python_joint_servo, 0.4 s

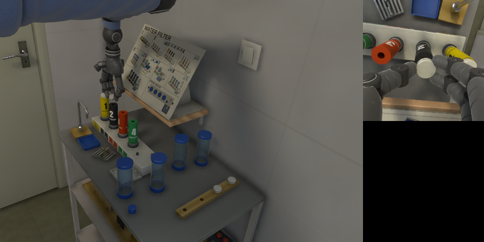R joints 88 14 -109 70 -70 5 82, 902 -28 211, 1 2 -100, 43 90 3, 20, tips 0 -21 176, 15 22 178, -15 22 177. Torso joints 931. Base. Camera -124 -708 814, 81 28 -51, 37 -92 8
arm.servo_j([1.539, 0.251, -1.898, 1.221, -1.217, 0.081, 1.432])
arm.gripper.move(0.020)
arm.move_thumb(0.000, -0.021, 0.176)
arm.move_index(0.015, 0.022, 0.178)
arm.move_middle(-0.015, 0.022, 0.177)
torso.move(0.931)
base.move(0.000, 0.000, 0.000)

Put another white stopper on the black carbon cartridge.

arm.servo_j([1.513, 0.246, -1.903, 1.203, -1.197, 0.064, 1.421])
arm.gripper.move(0.005)
arm.move_thumb(0.000, 0.014, 0.158)
arm.move_index(0.015, -0.008, 0.164)
arm.move_middle(-0.015, -0.006, 0.165)
base.move(0.000, 0.000, -0.001)
